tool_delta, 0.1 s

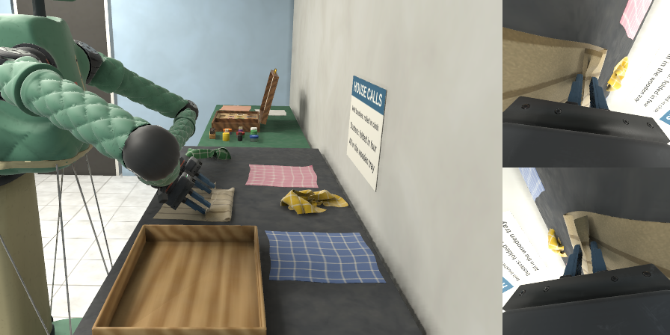R -141 556 1367, 82 57 1, -57 82 0, 17. L -140 556 1555, 82 58 -1, 58 -82 0, 15. Base. Camera 1431, 1 29 96, 100 -2 0

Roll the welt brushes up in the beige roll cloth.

R500498497499500500509 L500502497501500500510 B500500500
